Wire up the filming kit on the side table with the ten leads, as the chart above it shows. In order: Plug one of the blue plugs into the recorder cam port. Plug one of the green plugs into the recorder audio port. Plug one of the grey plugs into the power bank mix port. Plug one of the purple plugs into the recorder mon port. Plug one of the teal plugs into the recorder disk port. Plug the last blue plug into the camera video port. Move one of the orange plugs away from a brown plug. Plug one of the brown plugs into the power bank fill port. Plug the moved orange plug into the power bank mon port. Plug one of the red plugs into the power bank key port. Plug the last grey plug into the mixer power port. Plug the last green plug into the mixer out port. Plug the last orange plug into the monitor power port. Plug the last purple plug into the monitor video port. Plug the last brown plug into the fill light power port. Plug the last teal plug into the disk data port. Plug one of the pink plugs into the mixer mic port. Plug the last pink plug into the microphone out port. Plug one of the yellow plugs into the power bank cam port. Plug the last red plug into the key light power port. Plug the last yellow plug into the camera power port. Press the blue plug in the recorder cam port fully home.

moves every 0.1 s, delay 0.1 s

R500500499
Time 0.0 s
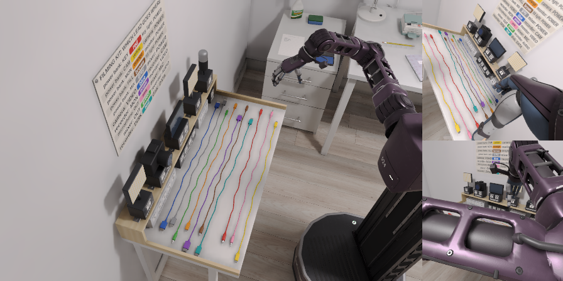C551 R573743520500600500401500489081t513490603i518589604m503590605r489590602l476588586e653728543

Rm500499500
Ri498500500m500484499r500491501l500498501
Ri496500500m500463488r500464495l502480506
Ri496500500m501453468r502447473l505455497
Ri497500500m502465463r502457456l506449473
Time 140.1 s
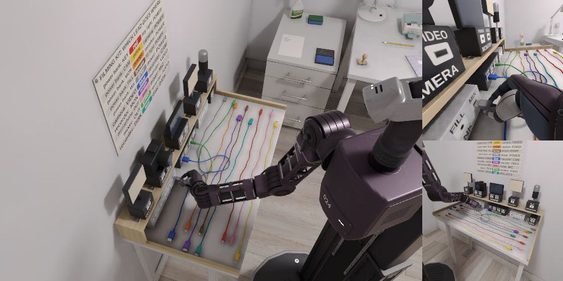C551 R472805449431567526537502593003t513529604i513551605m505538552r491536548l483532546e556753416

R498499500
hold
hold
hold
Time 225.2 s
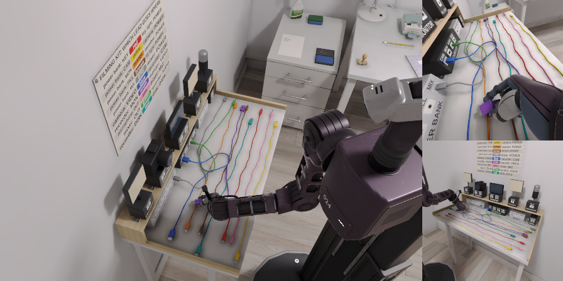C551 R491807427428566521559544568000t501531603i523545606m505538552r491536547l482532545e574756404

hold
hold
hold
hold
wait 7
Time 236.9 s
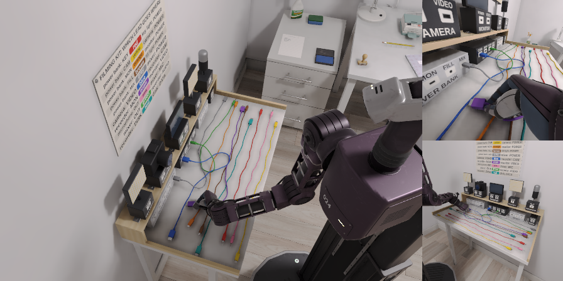C551 R488812426444582510523504597000t512532605i514545606m505537560r492533554l482533548e571756409

Rm500500497r500500498l501500498
Rt502517494i503483493r500500498
Rt502512496i502488496m500500497r500500498l501500498
Rr500500498l500500498
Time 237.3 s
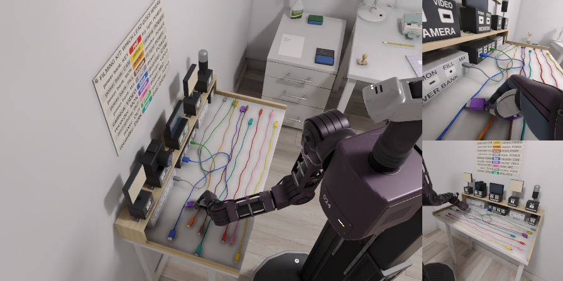C551 R488812426444582510523504597000t511534604i514543605m505537557r492533551l483533546e571756409

Ri502488495m500500497r500500498
Rt502514495r500500498l500500498
hold
Rm500501498r500501499l500501499
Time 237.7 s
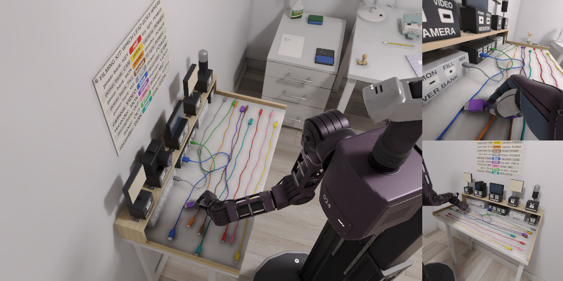C551 R488812426444582510523504597000t511535604i516542605m505537554r492533549l482533544e571756409

hold
R501500498500503499500
R502501497499507497500r500501499l500501499
R502501497498509497500
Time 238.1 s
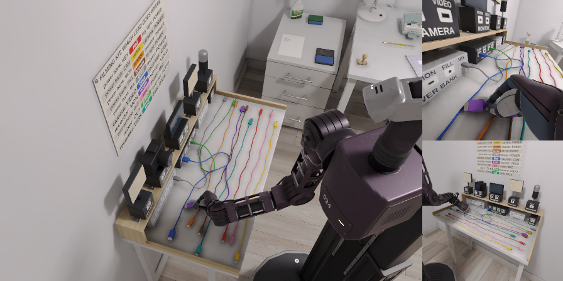C551 R489812426446583512527504596000t511535604i516541605m505538553r492534548l482534543e570756408

R502501497498509497500
R502501497499508496500
R503501497499508496500r499501499e490499485
R502501497499509496500
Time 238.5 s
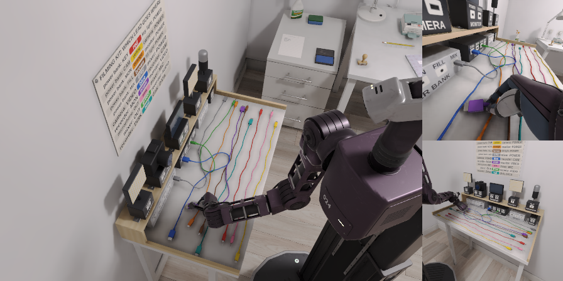C551 R489813425451586516538504593000t511535604i516541605m505538553r492534548l482535543e567755405

R503501497499509497500e490499485
R502500498499505498500
hold
hold
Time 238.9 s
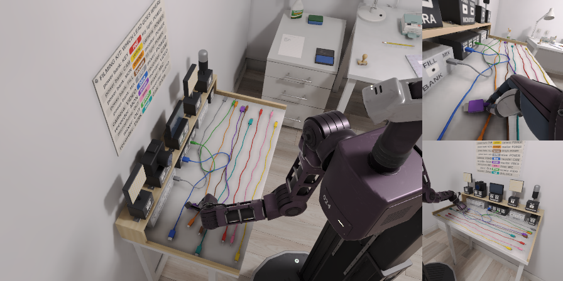C551 R490813425456588519546504588000t510535604i516541605m505538553r491535547l482535543e563755399

R500500499
R500500499
Rt503510496i500491496m500500501r500501500
Rt502500499i499500499m500499504r500500503l500500502
Rt502489500i498513500m500498507r500499507l501498506
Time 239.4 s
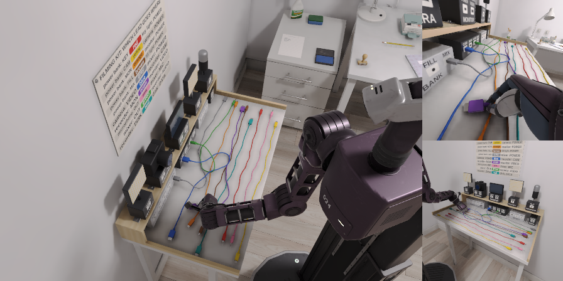C551 R490813425456588519546504589000t510535604i515542605m505538553r491536547l482535543e563755399

Rt502485501i498517501m500500505r500499505l500499505
Ri498515501m500500503l500499502
Rm500500502r500500502l500500501
Rm500500502l500500501
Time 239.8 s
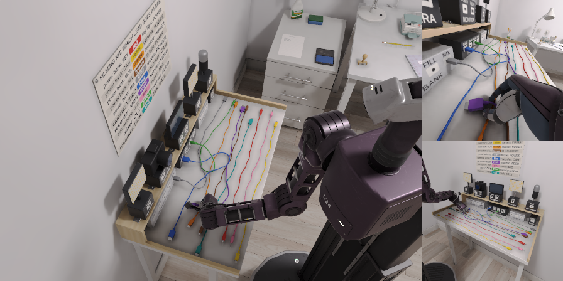C551 R490813425456588519546504589013t512521605i513557605m506537559r491534553l482533548e563755399

Rm500500502
Ri500501500m500500502r500500501l500500501
hold
Ri500501500
Rr500499501l501500501
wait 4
R500496499e501500496
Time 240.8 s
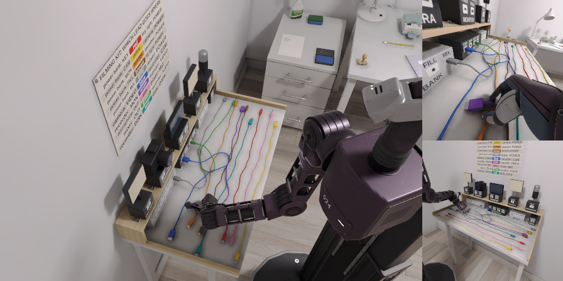C551 R490813425456588519546504589015t512520605i513559605m506536562r492533556l482533550e563755399

R500492499e503500492
R500487500500499500500e505500491
R501485500500495499500i500499500e508500495
R501488501499486496500e513502512
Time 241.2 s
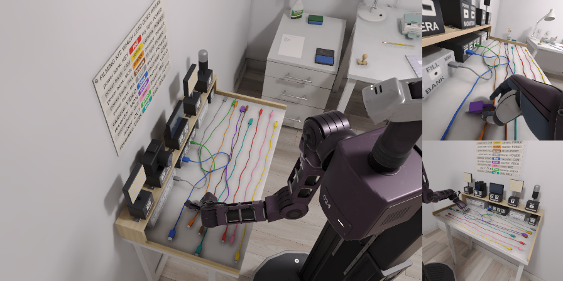C551 R490809425456588517544504590015t512520605i513559605m506537562r492533556l482533550e565755397

R500492501498477493500e517503526
R500496502498471491500e517502532
R499496501498469491500e516500532
R499496500499469491500
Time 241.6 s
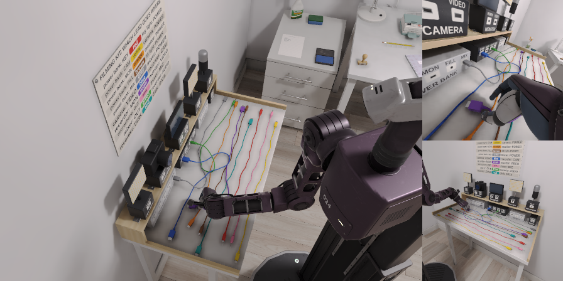C551 R490807425462592502514504599015t512520605i513558605m506537562r492533556l482533550e570756405

R499496500500468491500
R499497500501468491500
R499497501502468491500
R499497500504468491500e500491537
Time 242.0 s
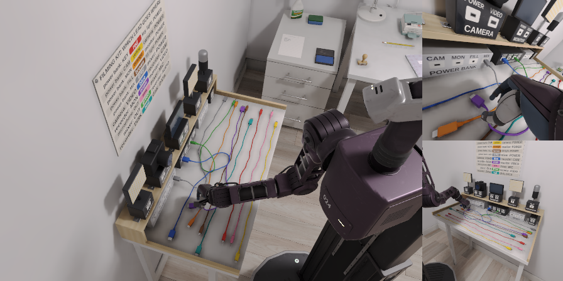C551 R490805425476597489470504595015t512520605i513558605m506537562r492533556l482533550e575755418

R498497499505468491500
R498497499505468492500
R499497499506469493500
R499497499507469493500
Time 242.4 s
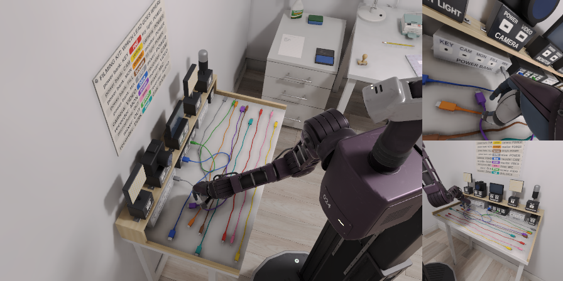C551 R490804425495599490428504569015t512520605i513558605m506537562r492533556l482533550e573749435

R499498498508468494500
R499498498508468495500e489481533
R499497498508468496500
R500497498509469497500
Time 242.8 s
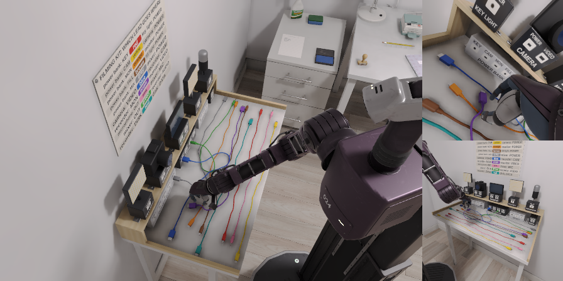C551 R490803425505600502405504531015t512520605i513558605m506537562r492533556l482533550e569742448

R501498498509469498500
R501498498509469499500
R501497498509468500500
R501497498509468502500
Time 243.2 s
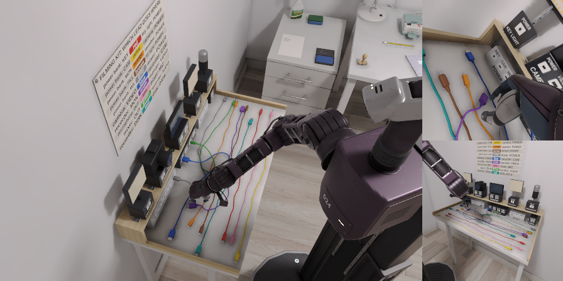C551 R490803425503599516400504493015t512520605i513558605m506537562r492533556l482533550e565737455

R501498498509469503500
R502498498509469503500
R502498499509469504500
R502497499508468505500
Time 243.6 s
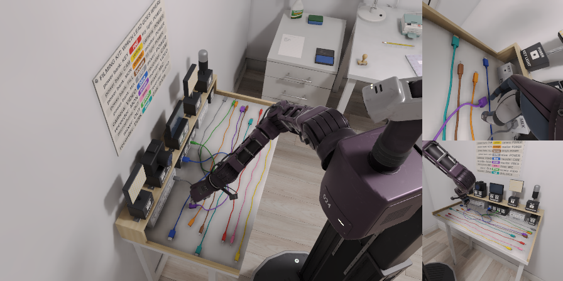C551 R490802425487595528416504446015t512520605i513558605m506537562r492533556l482533550e559726464

R502498499507468506500
R502497500506468507500
R502498500505469508500
R502498501505469508500
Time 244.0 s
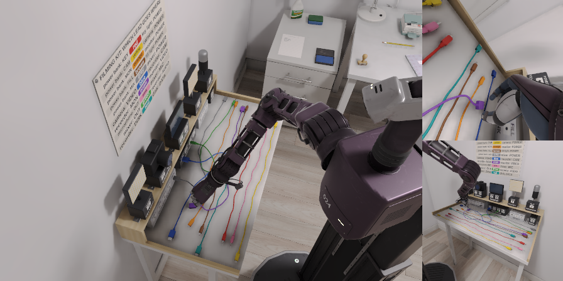C551 R490801425465590525448503415015t512520605i513558605m506537562r492533556l482533550e555717469

R502498501504469508500
R502498501503470508500
R502500501502473508500
R502505500501482505500
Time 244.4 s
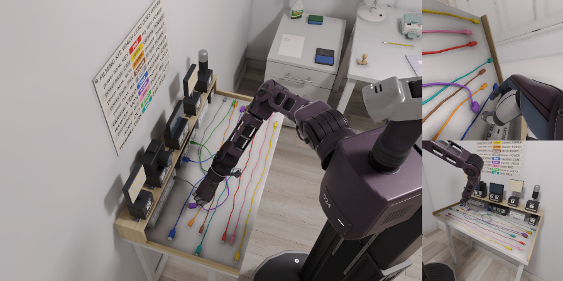C551 R490800425448585513482504402015t512520605i513558605m506537562r492533556l482533550e551712470

R501509499500490503500
hold
R501503499
hold
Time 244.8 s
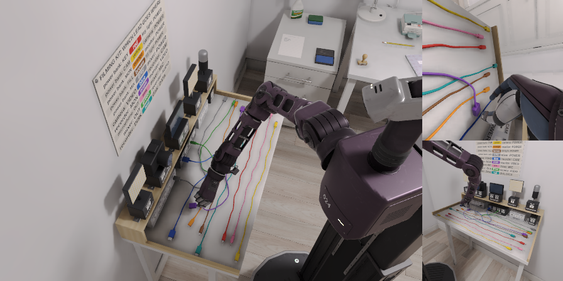C551 R491802425443582506495504400015t512520605i513558605m506537562r492533556l482533550e550713469

hold
R500499499
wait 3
B499499501
B498498503
R500500500500501500500 B497497506
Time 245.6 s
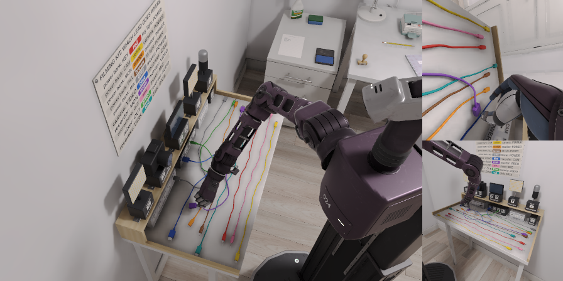C551 R491802425444582506495504400015t512520605i513558605m506537562r492533556l482533550e550713470

R501500501500502500500 B495495509
R501500500500503500500 B493493512
R501500501500503500500 B492492514
R501499501500504500500 B491492516
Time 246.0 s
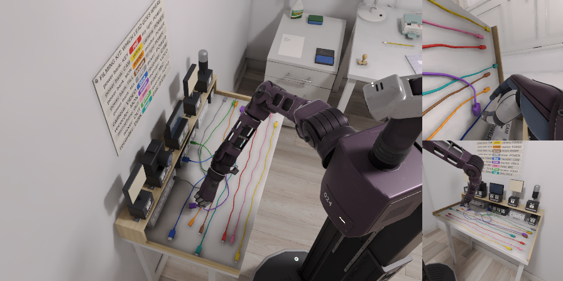C551 R490803425444582505495503400015t512520605i513558605m506537562r492533556l482533550e549714471

R501499500500504500500 B490491517
R501499500500504500500 B489490519
R501500501501504500500 B489489520
R501500501500504500500 B489489519
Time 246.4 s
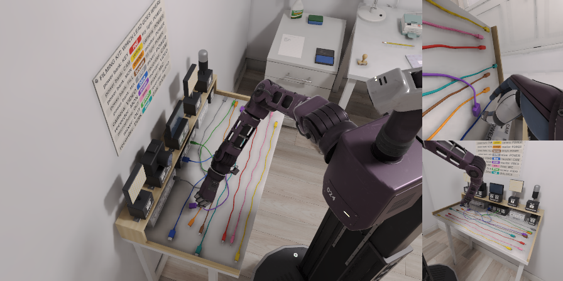C551 R491802425444583505495503400015t512520605i513558605m506537562r492533556l482533550e548715474

R500500501500504500500 B490490518
R501500500500504500500 B490491517
R501499499501504500500 B491491516
R501499500500503500500 B492492514
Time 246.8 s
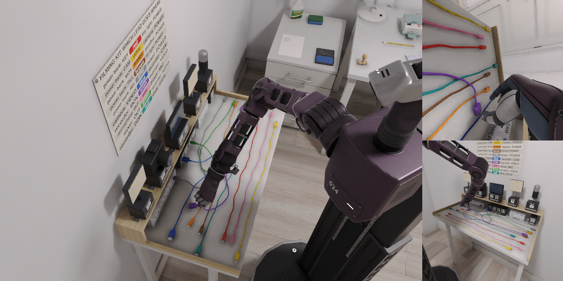C551 R491803425444583506495504400015t512520605i513558605m506537562r492533556l482533550e548716477

R500500501500502500500 B494494512
R500500500500502500500 B495495509
B497497506
B498498503
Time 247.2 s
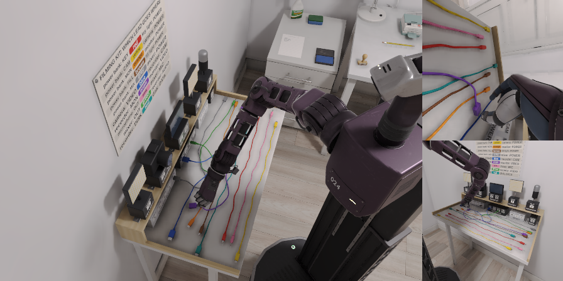C551 R491802425444583506495504400015t512520605i513558605m506537562r492533556l482533550e547716478

hold
hold
R493507500499500502500
R487515499497500505500
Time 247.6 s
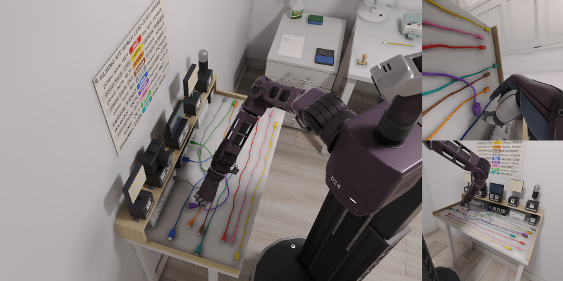C551 R490803425444582505495503400015t512520605i513558605m506537562r492533556l482533550e547717478

R487519499497499506500
R492519499498499505500
R498516499
R501511499
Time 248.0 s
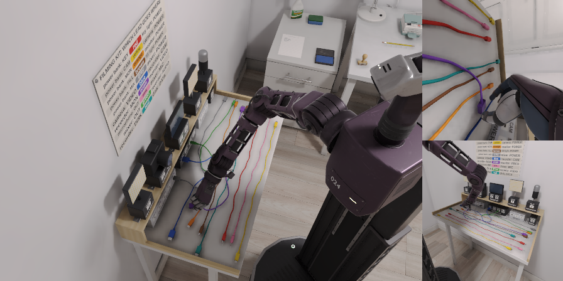C551 R486810425438579502496499400015t512520605i513558605m506537562r492533556l482533550e549726472

R502506499
hold
hold
hold
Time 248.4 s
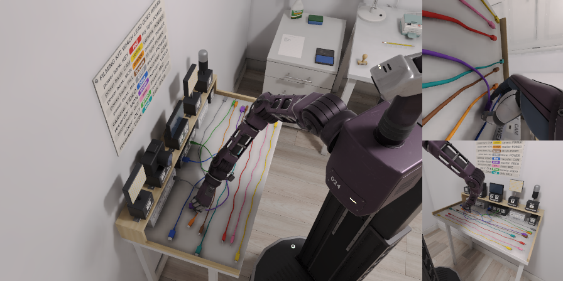C551 R486812425438578502496499400015t512520605i513558605m506537562r492533556l482533550e550728472

hold
Rt500506500i500495500
hold
Rt500506500i500495500
Ri500494500
Rt501509497i501491497m500500499r500500499
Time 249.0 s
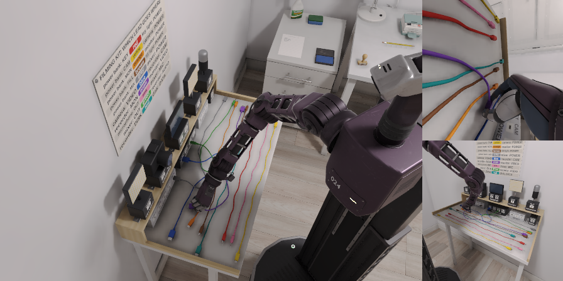C551 R486812425438578502496499400009t512524605i513554606m506537562r492533556l482533550e550727472

Rt502518494i503483494m500500497r500500498l500500498
Rt503525490i504478490r500500497
Rm500500497
Rt503524490i503477490m500500497r500500498l501500498
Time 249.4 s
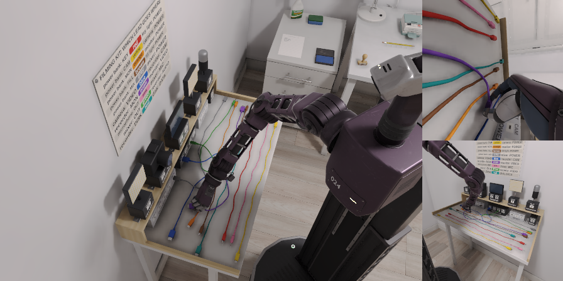C551 R486812425438578502496499400006t512526604i516553606m506537559r492533553l482533548e550727472

Rr500500498
Rt505523491m500500497r500500498l501500498
hold
Rm500500497r500500498l500500498
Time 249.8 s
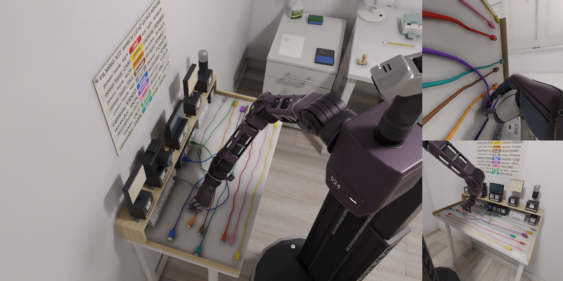C551 R486812425438578502496499400006t511526604i514553605m506537556r492533551l483533546e550727472

hold
hold
Rt505524490m500501498r500501498l500501498
Rl501499501
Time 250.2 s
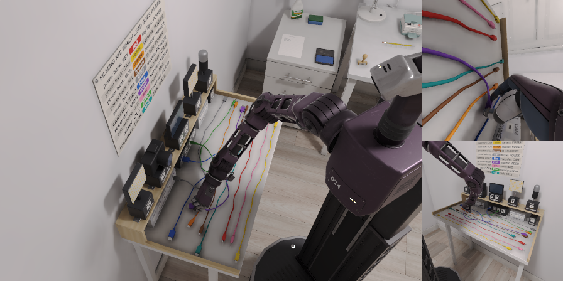C551 R486812425438578502496499400006t512526604i514553605m506537554r492533549l482534544e550727472

hold
hold
hold
Rt503524491
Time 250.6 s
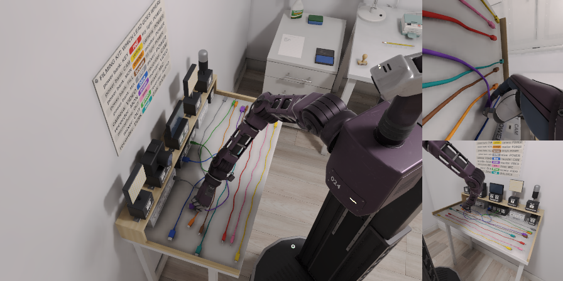C551 R486812425438578502496499400006t513526604i514553605m506538552r492534548l483532545e550727472

hold
hold
hold
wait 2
R500496499
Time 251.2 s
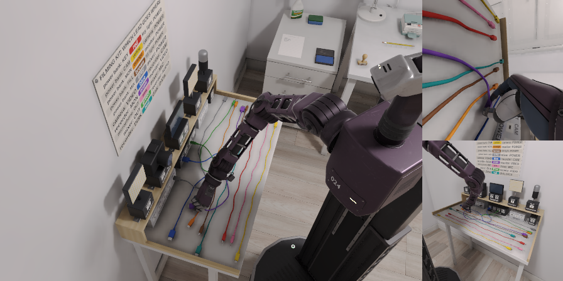C551 R486812425438578502496499400007t513526605i514552605m506538552r492534548l483532545e550727472

R501491500
R501483504500501501500
R503476512500502502500
R505469525500505504500
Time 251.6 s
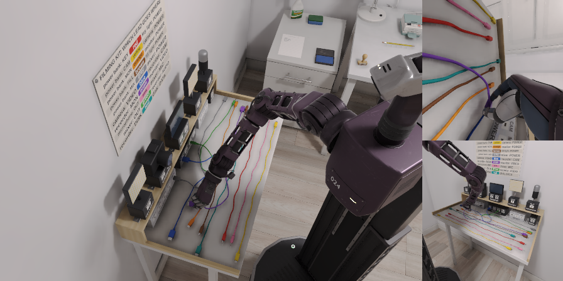C551 R486806427437578503495499400007t513526605i514552605m506538552r492534548l483532545e551723476

R507466538500507506500
R509471549500510508500
R511479558501511510500
R511490563502513511500
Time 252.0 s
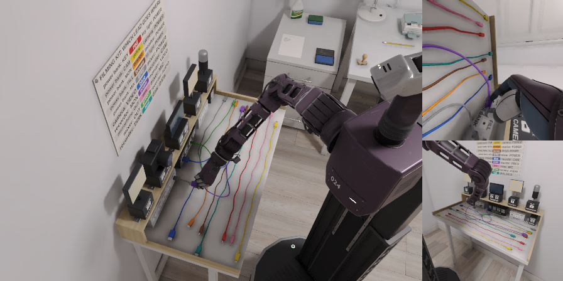C551 R489794446431571511483498401007t513526605i514553605m506538552r492534548l483532545e567717484

R511499564502513511500
R510507563502512509500
R508511559502510508500
R499513546502507506500
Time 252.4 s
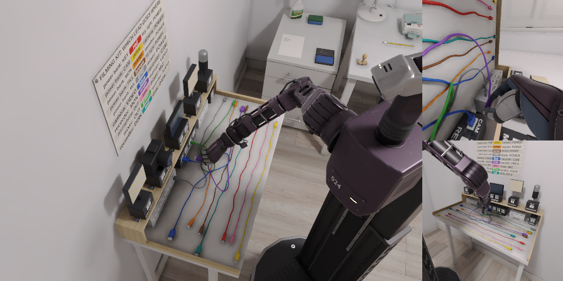C551 R493795470425562522469497405007t513526605i514553605m506538552r492534548l483532545e578720483

R490512531502504503500
R487508516501502501500
R490505506
hold
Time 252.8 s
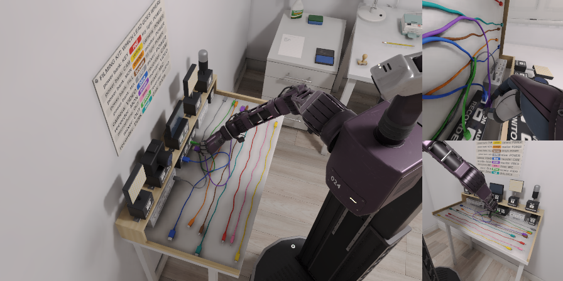C551 R489799482424559527465497407007t513526605i514553605m506538552r492534548l483532545e575726479

hold
hold
hold
hold
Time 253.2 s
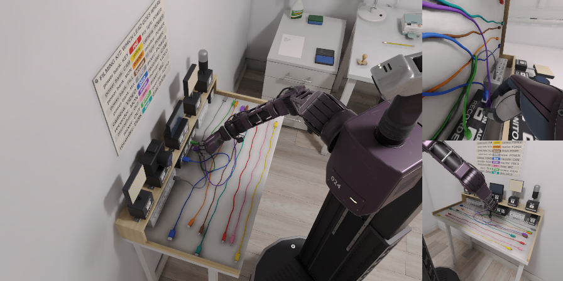C551 R489799482424559527464497407007t513526605i514553605m506538552r492534548l483532545e574726479

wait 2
R499499497
hold
R499500498
hold
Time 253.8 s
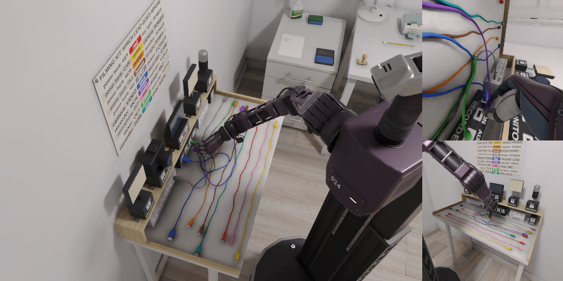C551 R488799481424559527464497407007t513526605i514553605m506538552r492534548l483532545e574726479

hold
hold
R497505500502499500500
R494511501503498500500
R492513502503498500500
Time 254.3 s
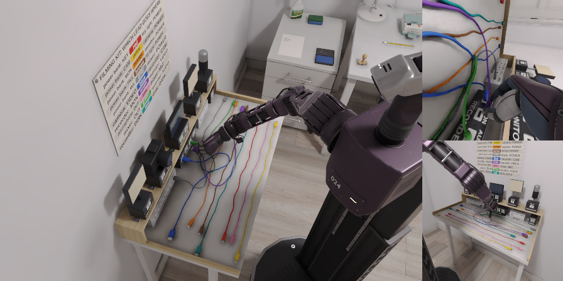C551 R488800481424559527465498406007t513526605i514553605m506538552r492534548l483532545e573726478

R492512502503498500500
R493508502
R495504501
hold
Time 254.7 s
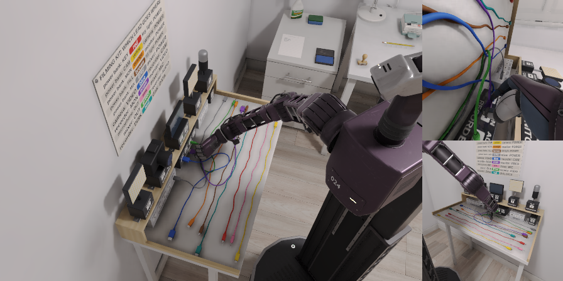C551 R485805483423557527467501405007t513526605i514553605m506538552r492534548l483532545e567730475

hold
hold
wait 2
R499499499499498502500
R498499500499496504500
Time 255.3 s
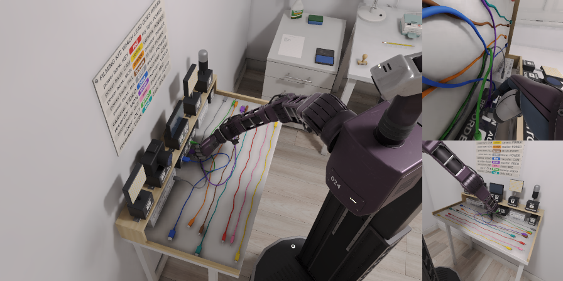C551 R484805483422557526468500405007t513526605i514553605m506538552r492534548l483532545e565731474

R497499500499496503500
R496499500
R496499500
R496499500
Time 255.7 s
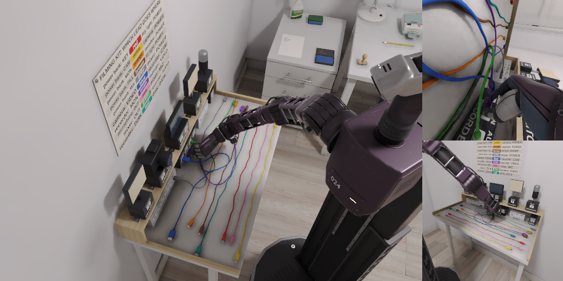C551 R483805483420555523472498404007t513526605i514552605m506538552r492534548l483532545e562732472

hold
hold
hold
Rt500514496i501488496m500499509r500500506l500501504
Rt502526490i504477490m500499507r500500504l500501502
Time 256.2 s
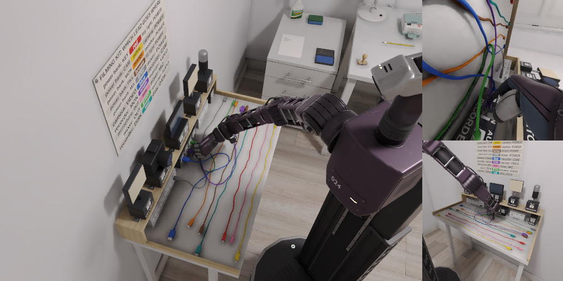C551 R482805483420555523472498404006t514526605i513553605m506537554r492534550l483533546e561732472

Rt503536482i506467482m500500502r500501501l500501500
Rm500500497r500500498
R498500500500501500500r500500498l500500498
R497500500500502500500m500500497r500500498l500500498
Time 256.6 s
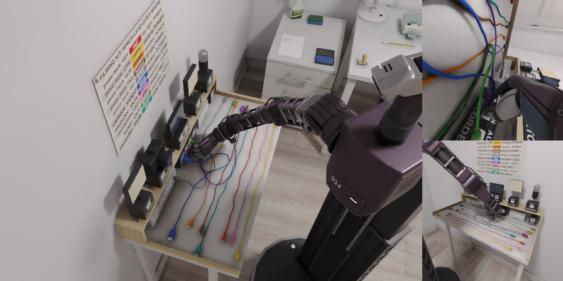C551 R482805484420555523471498404005t514527605i513553605m506537556r492534551l482533546e561732472

R496499500r500500498
R495499500501502500500
R494499500501502500500t503534482m500501499r499501498l500501498
R494499500500502500500
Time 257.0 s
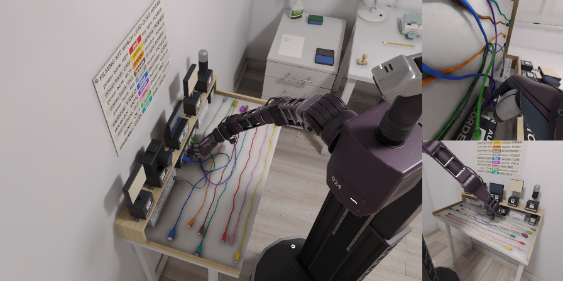C551 R482805484420555525469499405005t514527605i513553605m506537554r492534548l482534544e562732472

hold
hold
hold
R495499501t503535481i506465480m500500499r500501499l500501499
R494499502
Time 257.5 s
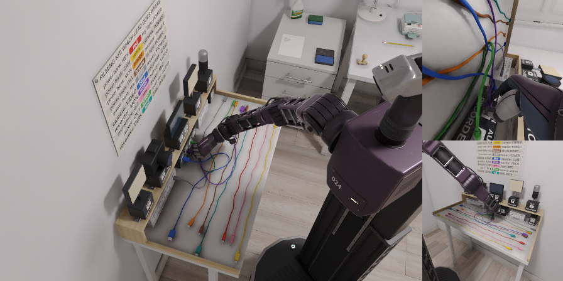C551 R482805484421555525469498405005t514528604i513553605m506538553r491535547l482534543e561732472

R493499502
hold
R492498502
hold
